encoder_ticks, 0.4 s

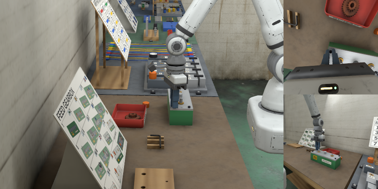R joints -6 19 129 -1 32 -16, 449 38 80, 0 -1 -100, 39 -92 0, 9. Torso joints 525. Base. Camera 408 1660 672, 9 -94 -33, -99 -10 1
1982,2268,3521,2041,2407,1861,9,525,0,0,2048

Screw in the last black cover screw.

1983,2268,3520,2044,2403,2492,0,525,0,0,2048
